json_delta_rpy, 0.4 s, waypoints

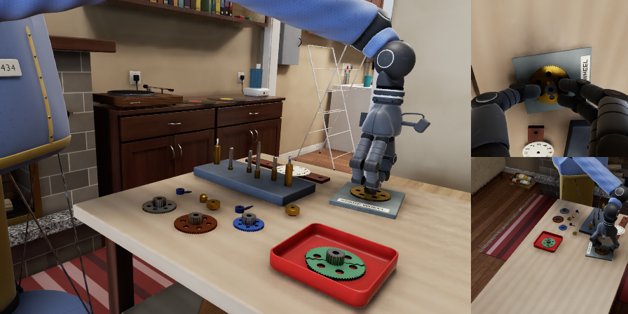R 1027 -46 33, -3 -6 -100, -54 -84 7, 28, tips 0 -26 159, 15 24 160, -15 25 160. Camera 845 -823 278, -15 95 -26, 98 17 4

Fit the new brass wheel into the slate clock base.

{"arm": {"position": {"x": 0.4, "y": -0.7, "z": -14.8}, "rotation": {"roll": 0.0, "pitch": -0.1, "yaw": 0.0}, "grip": 0.19, "thumb": {"thumb_x": 0.0, "thumb_y": 0.1, "thumb_z": 0.1}, "index": {"index_x": 0.0, "index_y": 0.7, "index_z": -0.1}, "middle": {"middle_x": 0.0, "middle_y": -0.2, "middle_z": 0.0}}}
